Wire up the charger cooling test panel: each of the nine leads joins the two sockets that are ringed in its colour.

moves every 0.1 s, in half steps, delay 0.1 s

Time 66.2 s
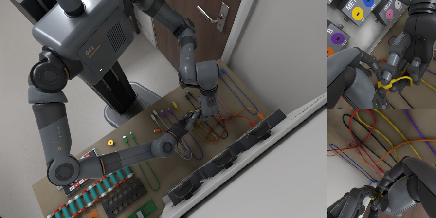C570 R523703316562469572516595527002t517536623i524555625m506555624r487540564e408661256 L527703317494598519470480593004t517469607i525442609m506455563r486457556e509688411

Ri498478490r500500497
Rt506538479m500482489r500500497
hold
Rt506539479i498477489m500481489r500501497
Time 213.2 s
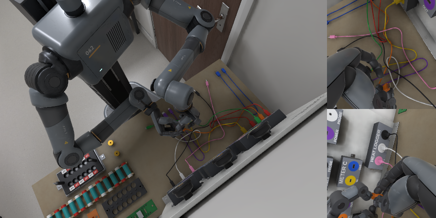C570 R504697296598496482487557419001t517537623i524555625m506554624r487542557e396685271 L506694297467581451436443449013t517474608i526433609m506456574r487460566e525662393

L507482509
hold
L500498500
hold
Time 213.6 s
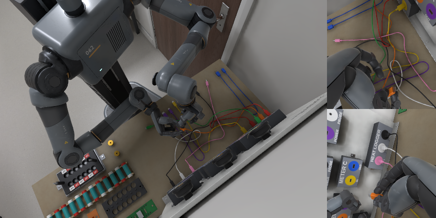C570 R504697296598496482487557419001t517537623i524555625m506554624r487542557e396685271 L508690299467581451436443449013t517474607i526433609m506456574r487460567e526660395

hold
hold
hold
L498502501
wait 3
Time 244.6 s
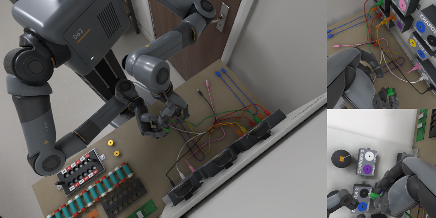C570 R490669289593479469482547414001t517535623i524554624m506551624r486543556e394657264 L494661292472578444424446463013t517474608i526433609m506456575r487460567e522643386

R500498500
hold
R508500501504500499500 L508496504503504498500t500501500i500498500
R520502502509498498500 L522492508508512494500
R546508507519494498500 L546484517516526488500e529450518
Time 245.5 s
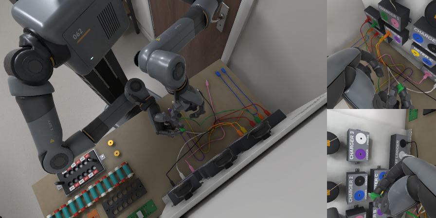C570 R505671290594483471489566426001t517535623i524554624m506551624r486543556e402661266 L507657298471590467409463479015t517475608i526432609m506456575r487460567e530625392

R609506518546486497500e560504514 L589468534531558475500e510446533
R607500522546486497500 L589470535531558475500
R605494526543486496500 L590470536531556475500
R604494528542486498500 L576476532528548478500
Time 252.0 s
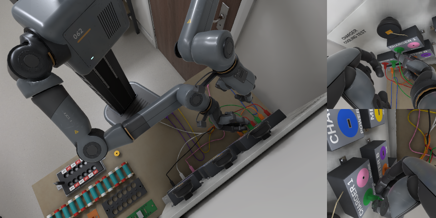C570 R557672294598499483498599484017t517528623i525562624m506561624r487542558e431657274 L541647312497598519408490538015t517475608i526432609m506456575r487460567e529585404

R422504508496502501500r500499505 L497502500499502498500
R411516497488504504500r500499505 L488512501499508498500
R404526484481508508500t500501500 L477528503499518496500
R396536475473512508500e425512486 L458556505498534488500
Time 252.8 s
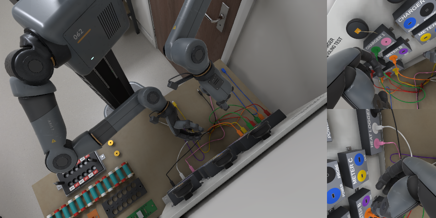C570 R516682288596503472485591461024t517526624i525567624m506567624r487540567e403660266 L529663313514598514427500568015t517475608i526432609m506456575r487460567e531592409

R389546466467514513500 L427594512496560485500
R389546466469514512500 L427596512496560482500e511560504
R393544468470514511500 L427598512495562481500e507566499
R413534474475510510500 L427598512495562484500e503568498
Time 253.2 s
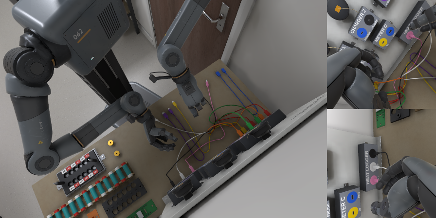C570 R492692280592504462473577442024t517526624i525567624m506567624r487540567e387658265 L513683315530595502464509593015t517475608i526432609m506456575r487460567e533603410

R441524483482508506500e480490501 L429596510495560484500e502566496
R473512491e487498503 L432592511495558484500e498566491
R493506498498502501500 L437594511496554485500e494566489
L451588509497544490500e493560491
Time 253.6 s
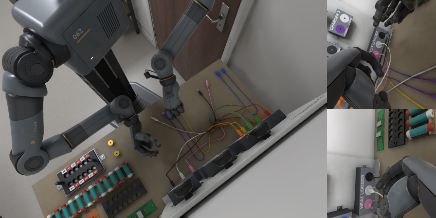C570 R478697276590503456466568435024t517526624i525567624m506567624r487540567e380656265 L498703317539590482510515598015t517475608i526432609m506456575r487460567e534618408

R502500499 L465578507498532491500e491554492
L484554502499518496500e493538498
L497532500e495522497
L502512499
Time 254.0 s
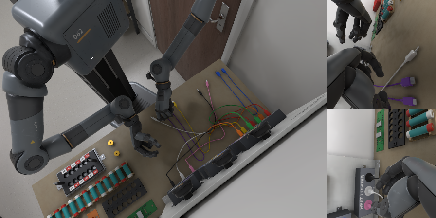C570 R478698276590503456465567435024t517526624i525567624m506567624r487540567e380656265 L489719318539587471535515593015t517475608i526432609m506456575r487460567e532629407

hold
hold
L500500500
hold
L496504501502504503500
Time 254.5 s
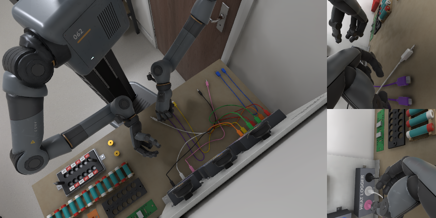C570 R478698276590503456465567435024t517526624i525567624m506567624r487540567e380656265 L490721318539588471535515592015t517475608i526432609m506456575r487460567e532630406

L492506503506512508500
L491510507509518511500
L487512510511522514500
L485514510515524516500
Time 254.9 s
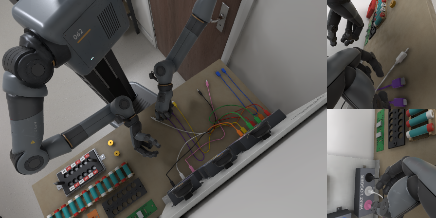C570 R478698276590503456465567435024t517526624i525567624m506567624r487540567e380656265 L487723319530591472543513589015t517475608i526432609m506456575r487460567e532629407

L485514510515524516500
L483514511515526516500
L486514511512524516500
L491518507510518513500
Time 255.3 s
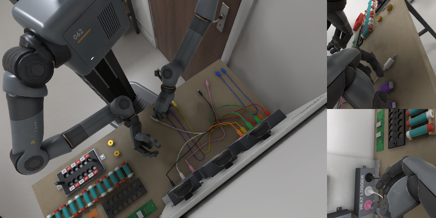C570 R478698276590503456465567435024t517526624i525567624m506567624r487540567e380656265 L483726322515596478558509581015t517475608i526432609m506456575r487460567e532627407

L494522505506510508500
L496520501
L499516498501502502500
L505510491
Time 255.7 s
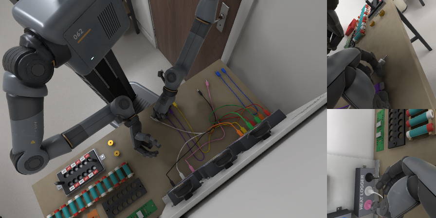C570 R478698276590503456465567435024t517526624i525567624m506567624r487540567e380656265 L482731323509598481563509577015t517475607i526432609m506456575r487460567e532630407

L512504486
R500500500 L513504484t500501501
L513504487
L509504493
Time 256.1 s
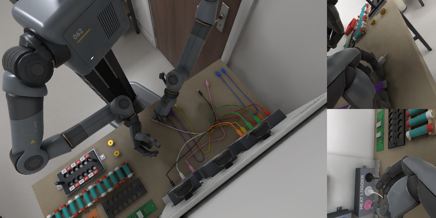C570 R478698276590503456466567435024t517526624i525567624m506567624r487540567e380656265 L483731320508598482564509577014t518475607i526432609m506456575r487460567e531631406

hold
Lt499502502
hold
Lt499499502i500503500
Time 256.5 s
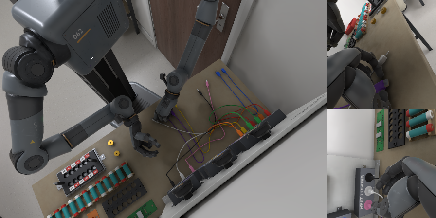C570 R478697276590503456465567435024t517526624i525567624m506567624r487540567e380656265 L484731320508598482564509577014t518475607i526432609m506456575r487460567e531631405

Lt499496501i499505500
Li499505500
Li500505499
Lt500498500i500506499
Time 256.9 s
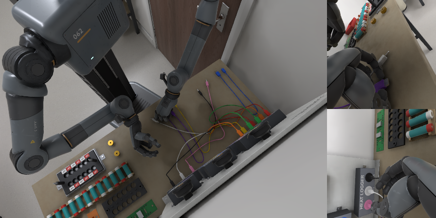C570 R478698276590503456465567435024t517526624i525567624m506567624r487540567e380656265 L484731320509598482564509577009t517472607i525437609m506456575r487460567e531631405

hold
Lt500498500i500505500
Lt500502500i500500501
Lt501498499i500503498m500500499r500500499
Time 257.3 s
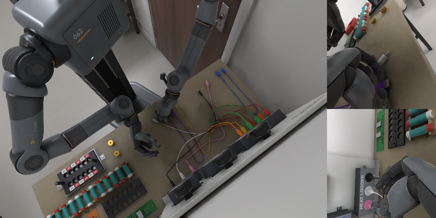C570 R478698276590503456465567435024t517526624i525567624m506567624r487540567e380656265 L484731320509598482564509577005t517471607i525442609m506456575r487460567e531631406

Lt501493498i500506496m500500497r500500497
Lt501490497i499508495
Lm500500497r500500497
Lt501490497i499510495m500500497r500500497
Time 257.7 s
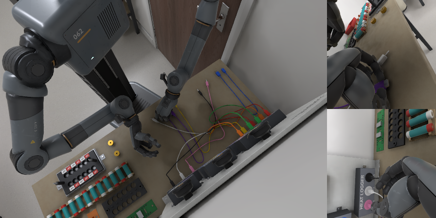C570 R478698276590503456465567435024t517526624i525567624m506567624r487540567e380656265 L484731320508598482564509577004t517470606i525442608m506456572r487460564e531631406

Lm500500497r500500497
Lm500500497r500500497
Lm500500497r500500497
hold
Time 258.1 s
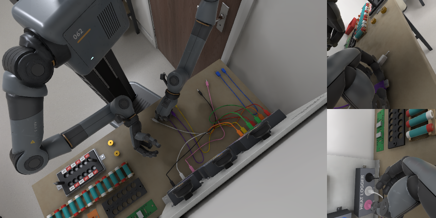C570 R478698276590503456465567435024t517526624i525567624m506567624r487540567e380656265 L484731320508598482564509577004t517469607i525443608m506456568r487459560e531631406

L500496500m500500497r500499498
L500488500
L502470499
L500458497500496500500m500499498r500499498
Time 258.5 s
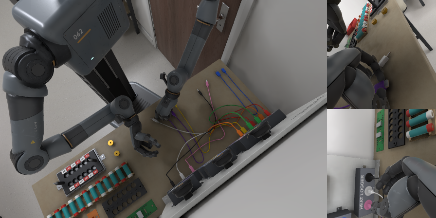C570 R478698276590503456465567435024t517526624i525567624m506567624r487540567e380656265 L484729320508598482564509577004t517469607i525442609m506456565r487459558e532630406

L504452486498482504500
L509456475496468508500
R500500503499498498500 L515466458494446512500e501492494
R498500507496498498500 L519474444494428518500e497514490
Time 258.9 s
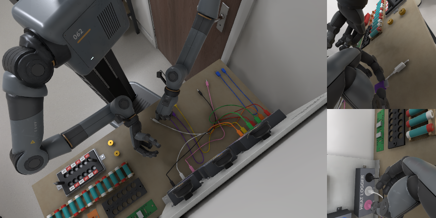C570 R478697276590503456466567435024t517526624i525567624m506567624r487540567e380656265 L486720316508598481549513586004t517469607i525442609m506455563r486458556e533623406

R491500525491492492500 L520480438491420520500e492532483
R488502546486486486500 L520484438491418520500e489542476
R483502559484484482500 L522482437491416520500e483548465
R483500562482484481500 L522480437491416520500e478552459
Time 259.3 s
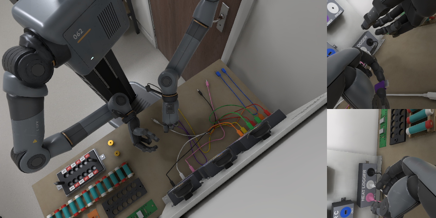C570 R477697283592493462476564427024t517526624i525567624m506567624r487540567e380658267 L490715302504598479489521597004t517469607i525442609m506455563r486458556e531628402

R488498543489488486500 L518480442492418519500e474554457
R495500519494492492500 L514482450495420522500e470552455
L507480464497424528500e471544464
L500478474498428532500e472538468
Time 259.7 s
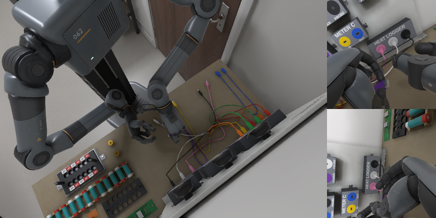C570 R474697291594482471487560421024t517526624i525567624m506567624r487540567e380661269 L494711291500597476433517572004t517469607i525442609m506455563r486458556e526639393

R501500502 L495476484500430536500e473536473
L493474491500430538500e473534476
L491474492500432538500e471532477
L493476491501432540500e469532476
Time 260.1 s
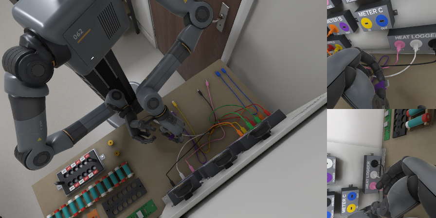C570 R474697291594482471487560421024t517526624i525567624m506567624r487540567e380661269 L492705287485595472404493528004t516469607i525442609m506455563r486458556e521646387

L493476491503434539500e468532479
L491476492501436537500e468530479
L491478492500438536500e469526481
L492480493500442533500e471522482
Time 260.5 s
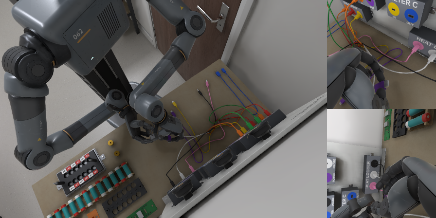C570 R475697291594482471487560421024t517526624i525567624m506567624r487540567e380661269 L490700285474589463409465480004t516469607i525442609m506455563r486458556e514653383

L495484497501458524500
L498490497501474514500
L499496498499488506500
hold
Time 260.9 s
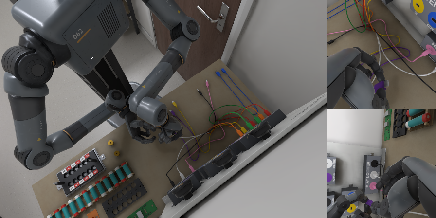C570 R474697291594482471487560421024t517526624i525567624m506567624r487540567e380661269 L489697284471585455425451456004t516469607i525442609m506455563r486458556e509657380

L500500500500500500500
hold
R502500499
R509500495
R519502492
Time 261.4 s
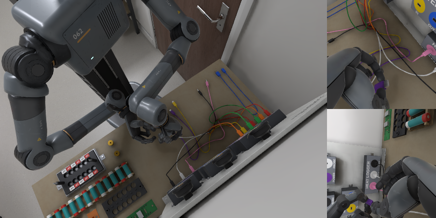C570 R475697291594482471487560421024t517526624i525567624m506567624r487540567e380661269 L489697284471585455425451456004t516469607i525442609m506455563r486458556e509657380

R534504485500502500500
R546506481
R546504484499502498500 Lt503490496r500499500
R537502489
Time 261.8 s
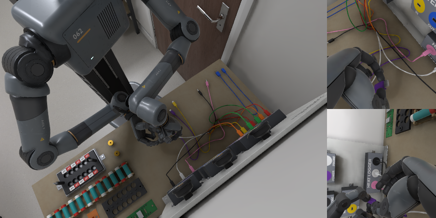C570 R482698288593481470486560421024t517526624i525567624m506567624r487540567e384662269 L489697284471585455425451456004t516469607i525442609m506455563r486458556e509657380

R525500493
R513498497
hold
R500500500 Lt502492497i499509495
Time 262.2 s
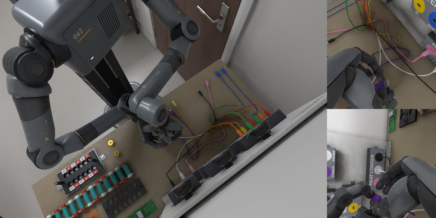C570 R488698286593481469486560421024t517526624i525567624m506567624r487540567e388664270 L489697284471585455425451456004t517469607i525442609m506455563r486457556e509657380

R500500500 Lt502494498i499507496
hold
Rt500503500i500499500m500498500 Lt502496499i500505497
Rt500505500i500497500m500496500
Ri500497500m500496500 Lt501496499
